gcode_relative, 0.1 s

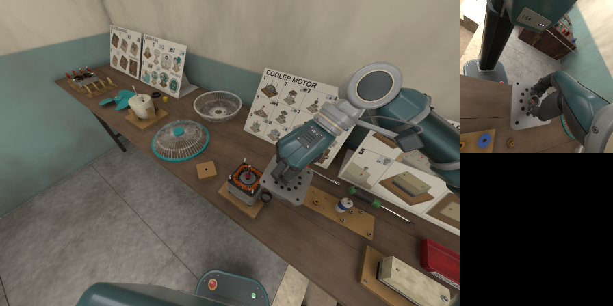R 366 -87 227, 7 3 -100, -66 75 -3, 21, tips 15 28 124, 24 63 125, 6 66 125, -10 43 56, -22 42 51. Base. Camera 129 12 560, 63 13 -76, 20 -98 0

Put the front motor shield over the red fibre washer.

G91 G1 X10.2 Y20.1 Z0.1 A0.0 B0.5 C-0.6 S6.2
